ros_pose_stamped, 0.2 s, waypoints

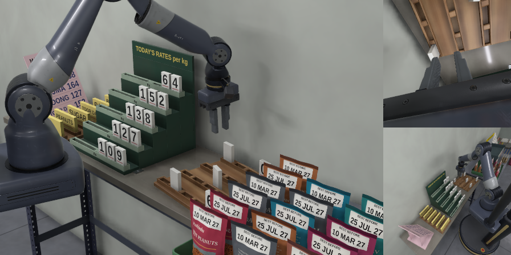R 564 -88 153, 7 4 -100, -98 -16 -8, 27. Base. Camera -165 -1448 762, 40 84 -37, 90 -43 -2
pose: {position: {x: 0.5642, y: -0.0883, z: 0.1530}, orientation: {x: -0.762, y: 0.646, z: -0.013, w: 0.040}}
gripper: {position: 0.0268}
base: {forward: 0.0000, left: 0.0000, turn_left: 0.000}

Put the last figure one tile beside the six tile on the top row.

pose: {position: {x: 0.5764, y: -0.1132, z: 0.1378}, orientation: {x: -0.620, y: 0.783, z: -0.006, w: 0.049}}
base: {forward: 0.0002, left: 0.0009, turn_left: 0.000}
